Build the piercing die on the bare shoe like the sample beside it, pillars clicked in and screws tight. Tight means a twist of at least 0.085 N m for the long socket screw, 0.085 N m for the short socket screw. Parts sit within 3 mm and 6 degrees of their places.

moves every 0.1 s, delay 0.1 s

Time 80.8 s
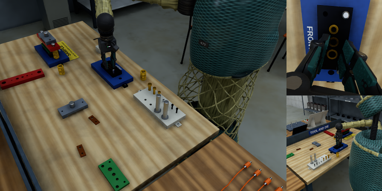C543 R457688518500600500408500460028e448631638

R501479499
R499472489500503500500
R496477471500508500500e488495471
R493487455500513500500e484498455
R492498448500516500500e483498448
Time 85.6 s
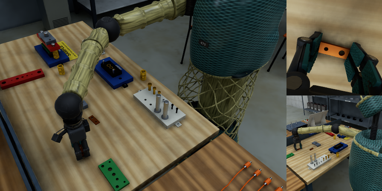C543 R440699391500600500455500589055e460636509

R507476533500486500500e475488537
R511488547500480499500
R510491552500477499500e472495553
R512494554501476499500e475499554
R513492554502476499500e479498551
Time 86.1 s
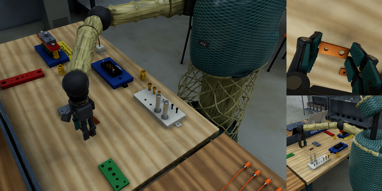C543 R444689409499600499433500574055e448631530

R512491554501476499500e483494550
R513496554501476499500
R512495554501476499500e487501551
R512490554501476499500
R513493555502476499500e492499549
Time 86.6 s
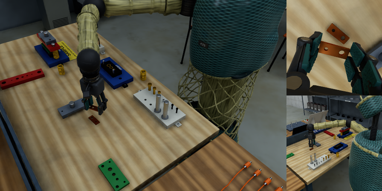C543 R451686438499600499407500538055e439629559

R513494554501476500500e494500550
R512494554501475500500e496499550
R512492554501475499500e498497550
R513493554501476499500e501499550
R512493554501476500500e503498551
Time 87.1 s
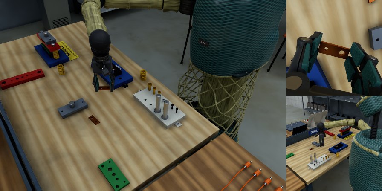C543 R458682468499600499400499493055e436628586

R512495554502476500500e505500549
R511492553501476499500e507499551
R512493548501478499500e508499547
R510496542501481499500e509499540
R507502532501487500500e508502530
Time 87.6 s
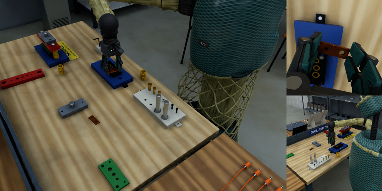C543 R465678496499600499413499451055e440627614

R505508521501493500500
R503508511
hold
R500501500
hold
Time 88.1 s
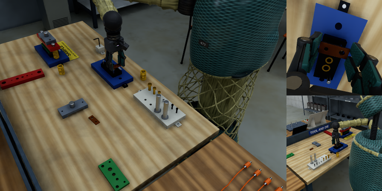C543 R467681506500600500420499441055e442629624

hold
R501503500
R501506500
R500506500
R500505500
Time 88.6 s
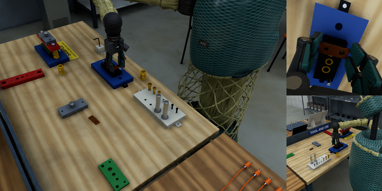C543 R467683506500600500419500441055e442629624

R501504500
R501504500
hold
hold
hold
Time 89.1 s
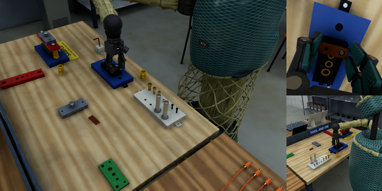C543 R467685506500600500419500441055e442630624

R500504500
R500509500
R500508500
R500505500
R501504500
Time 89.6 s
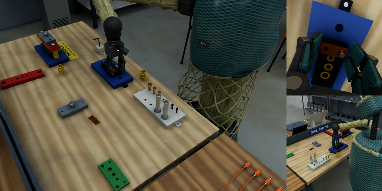C543 R467688506500600500420500441055e442630624

R501504500
hold
hold
R500500500
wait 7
R500500500500500500510
R500500500500500500507
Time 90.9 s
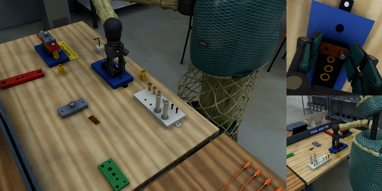C543 R467689506500600500420500441055e442631624

hold
R501500499
R501497499
R501484499
R499473495500502500500
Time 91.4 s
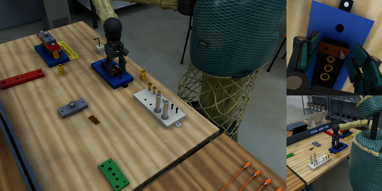C543 R467688506500600500419500441063e442631624

R495474480500509500500e494491480
R490483464501516500500e491494464
R486496452500523500500e490496453
R485505448500527500500e491501450
R485506447500529500500e493501450
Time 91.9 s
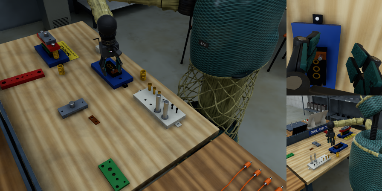C543 R462679490500600500406500465063e439627610

R486511447500529501500e494503450
R486512447499529501500e497504451
R485511447499529501500e499502452
R485514448499529501500e501506452
R485513447499529501500e503506452
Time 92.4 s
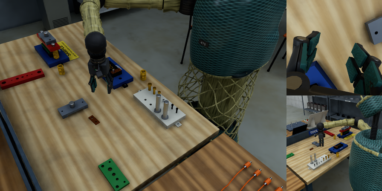C543 R453685462500600501402500519063e436628583

R485512448499529501500e505505453
R486512451499528501500e507506455
R488510456499524501500e508505460
R490509464499520501500e507504467
R492508473499516501500e506504475
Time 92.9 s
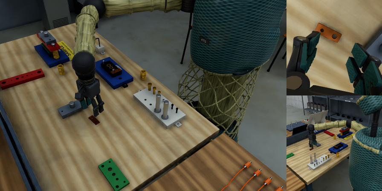C543 R446690436501600501423500563063e439630557

R494506481499511501500e505505483
R496500490499505501500
hold
R501502500500500500500
hold
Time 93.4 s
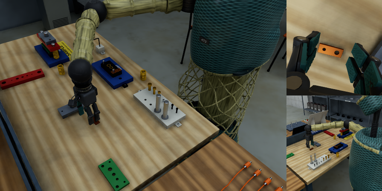C543 R444692429500600500432500573063e441632549

hold
hold
hold
R501500501
hold
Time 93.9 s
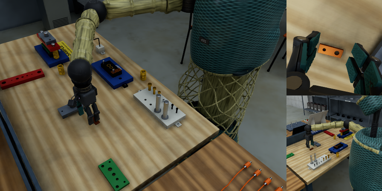C543 R443692429500600500432500573063e441632549

hold
hold
R501501500500500500507
R506508503
R511515507
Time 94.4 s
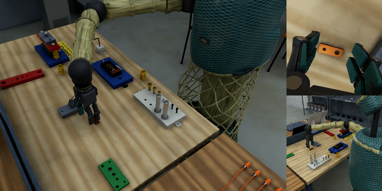C543 R444693429500600500432500573069e441632549

R509517506500501500500
R505514503e500509503
R502508501
hold
hold
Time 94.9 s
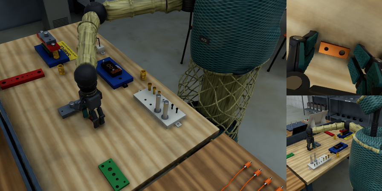C543 R447700431500600500433500574070e441635551

hold
R500499500500500500460
R500500500500500500460
R500500500500500500460
R500500500500500500460
R500498500500500500490
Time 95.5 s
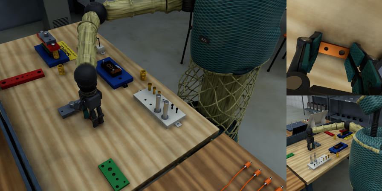C543 R447700431500600500433500574056e441635551

R501486503500500500490
R501474510500498500490e497488510
R501473526500490501500e493489526
R502481541500482500500
R502487551500477499500e491494549
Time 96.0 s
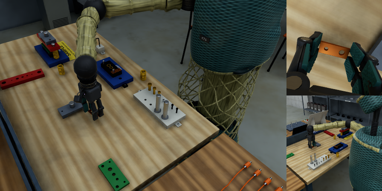C543 R448691437499600500428500569055e439631557

R502486554501475499500e493494552
R504489556501474500500
R503490555501474500500e498495553
R502489555501474499500e500496553
R503490556501475499500e502495554
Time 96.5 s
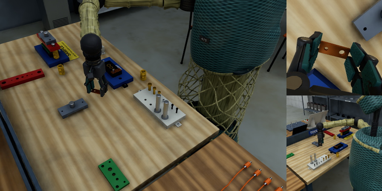C543 R449685465499600499405499530055e436627586

R503491556501475500500e505497554
R502487556501474500500e508495555
R503490556501474499500e511497554
R503493556501474499500e513498555
R503495555501475500500e516499554
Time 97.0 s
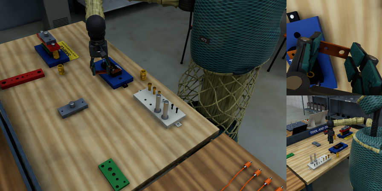C543 R451679496499600499402499483055e440625616

R503496554501475500500e519499553
R503499548501478500500e519501547
R502501540501482500500
R501506528501489500500
R501510516
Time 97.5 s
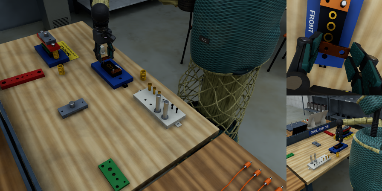C543 R452678522499600499417499444055e450625643

R501508506501499500500
hold
hold
hold
R501502500
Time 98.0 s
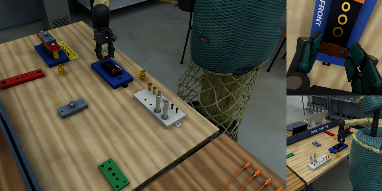C543 R452681527499600500419499441055e452626647

R501504499
R501505499
R500504499
R500504499
R501504500
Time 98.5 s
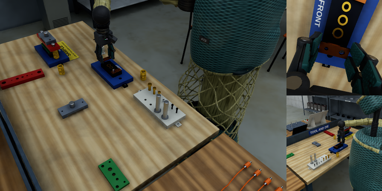C543 R452683526499600500419499441055e452626647

R501503500
hold
hold
R500504500
R500508500
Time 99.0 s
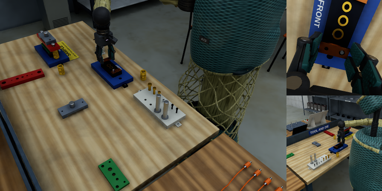C543 R452685526499600500419499441055e452626647

R500508500
R501505500
R501503500
R501503500
hold
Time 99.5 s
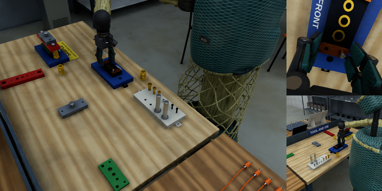C543 R452688527499600500419499441055e452627647

hold
hold
R500500500500500500510
R500500500500500499507
hold
hold
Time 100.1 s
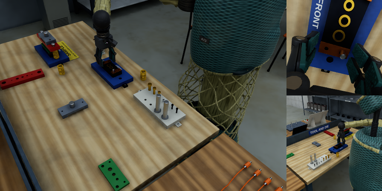C543 R452689527500600500419500441063e452627647

R501492499
R501478499
R502472490e495496490
R505476474e486497473
R506486458
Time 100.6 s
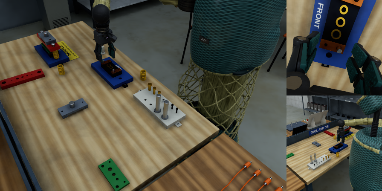C543 R453680524500600500419500441063e451626645

R507495449
R509502447e480501444
R509502446e483503443
R509503446e486502444
R509503445e489501444
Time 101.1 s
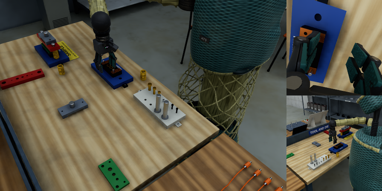C543 R456678496501600500419501441063e441625618

R509503446e492501445
R508503446e495501445
R508503446e497501445
R508503446499500501500e500501446
R509504446e502503446
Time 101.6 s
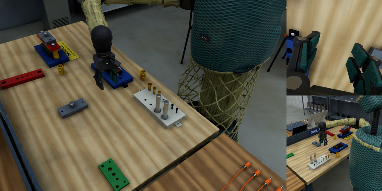C543 R461681467501600501419501441063e436625587

R508500446e505499447
R509503446e507501447
R508502446e509501448
R508503446e512502448
R508502446e514501449
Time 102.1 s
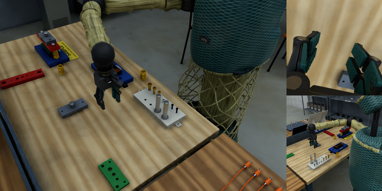C543 R465682437500600501419501441063e439626557

R508503446e517501450
R508503446e519502450
R508503447e521500451
R508505447e524503451
R507501446e527501451
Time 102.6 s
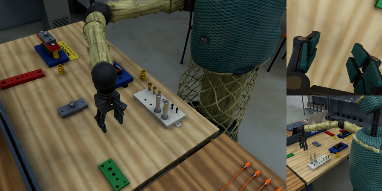C543 R469684408500600501419501441063e449627529

R507501446e531500451
R507502447e534500452
R507504448e537501452
R507506452e538503455
R505504458e536502461
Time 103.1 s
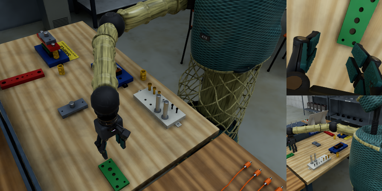C543 R473685379501600501419501441063e467627501

R503499466e532499469
R503499476
R501499485
R500500494
R499500499
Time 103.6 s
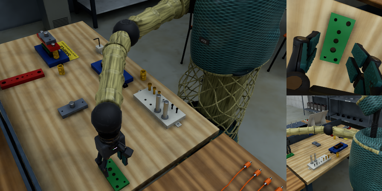C543 R475686365500600500419500441063e483628485

hold
hold
R500500500
hold
R499500500
hold
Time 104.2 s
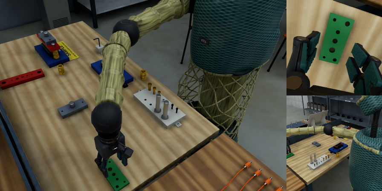C543 R475686364500600500419500441063e483627485

hold
R500500500
hold
R500502500500500500509
R500511500
R500521500
R499525500
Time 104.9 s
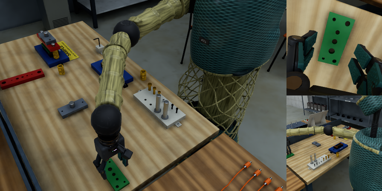C543 R474689364500600500419500441072e483628485

R499523500
R500519501e501513500
R500514500e501511500
R500508500
hold
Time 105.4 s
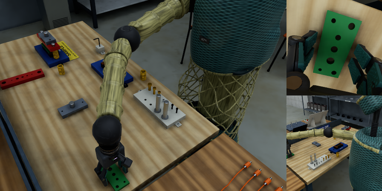C543 R474700364500600500419500441072e484634484

hold
hold
hold
hold
R500499500500500500460
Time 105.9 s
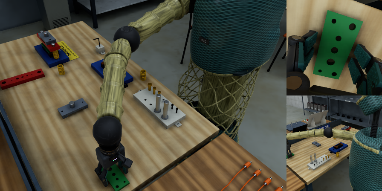C543 R474700364500600500419500441072e484635484

R500499500500500500460
R500500500500500500460
R500500500500500500490
R500493502500500500490
R499481505500500500490
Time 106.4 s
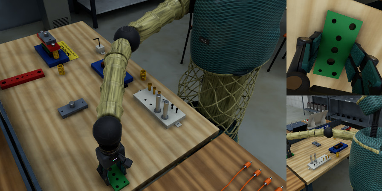C543 R474699365500600500419500441056e484635484

R498473517
R497475534
R495484547e454495546
R493490553e456500550
R494492554e460498550
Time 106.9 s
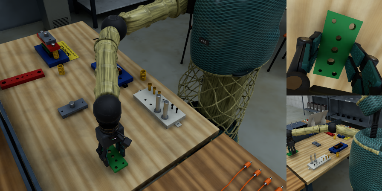C543 R473690380499600499419499441056e469629498

R495490554e464493549
R495493555e468498549
R493491555e471497550
R494492555e475496549
R495492555e478496550
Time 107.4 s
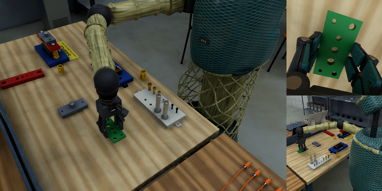C543 R469687410499600499419499441056e450628526

R495492554e480497549
R494492554e483497550
R494490554e485494550
R496493555e487498552
R494490554e490495552
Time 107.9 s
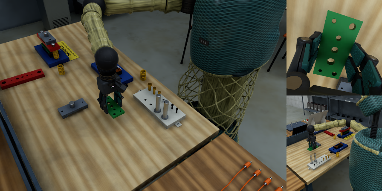C543 R467684439500600499419499441056e440626554

R495494555e492498552
R494492555e494498554
R494490555e497495554
R495494556e499499555
R494493554e502499554
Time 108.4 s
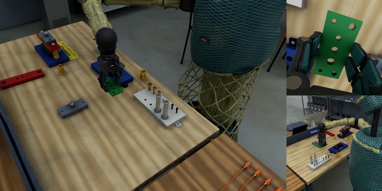C543 R464681469500600499419499441056e436624583

R493491554e505496556
R495494555e507500556
R495492554e510499556
R495493553e512497555
R496498549e514502551
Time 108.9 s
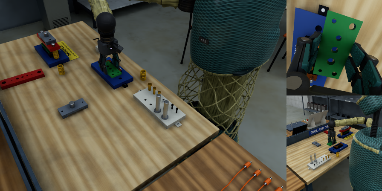C543 R461678498500600499419499441056e440624614

R495497542
R497503532
R497505520
R499507510
R500503504
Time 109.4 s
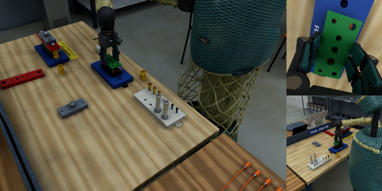C543 R459680516500600500419500441056e446625635

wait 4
R501498499
hold
hold
R501497499
hold
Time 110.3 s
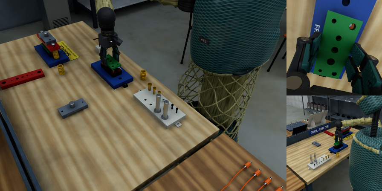C543 R459681516500600500419500441056e447625636

R501498500
R501499500
R501501500
R502503499500499500500
R502504499
R501504500
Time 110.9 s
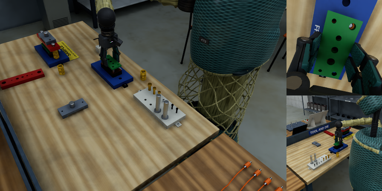C543 R460682516500600500420500440056e447625636

R500503500
R500502500
R501502499
hold
R501498500
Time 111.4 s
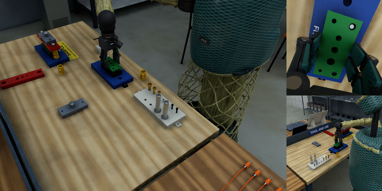C543 R460684516500600500420500440056e447626636

hold
hold
hold
R501500500
R501503500
R501505500
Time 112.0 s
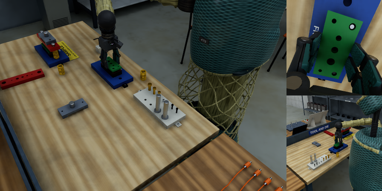C543 R460685516500600500420500440056e447626636

R501504500e500505499
R501502500
hold
hold
hold
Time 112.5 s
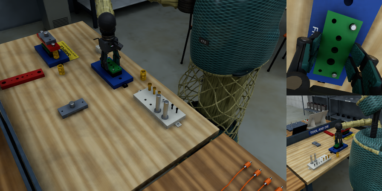C543 R460687516500600500420500440056e447627636

R501500500500500500510
R501500500500500500506
hold
hold
R500497499
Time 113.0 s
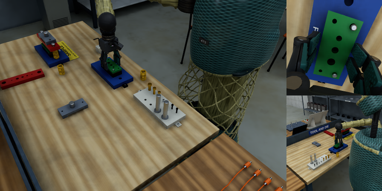C543 R460687516500600500420500440062e447627636

R501486499
R504474496500501500500
R515473485501508500500
R526478472501515500500e487493465
R533486464500519500500e485495455
